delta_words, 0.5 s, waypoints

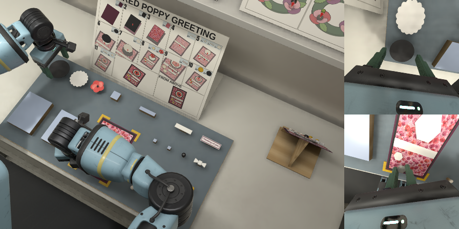R -257 1068 340, 0 100 0, 100 0 3, 20. L -379 1057 669, 0 100 0, -48 0 -88, 79. Base. Camera 1107, 0 91 42, 100 0 0

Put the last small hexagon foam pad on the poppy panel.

R right 1 down 9 tipaway 0 close 3 L right 0 tipaway 0 B500500500
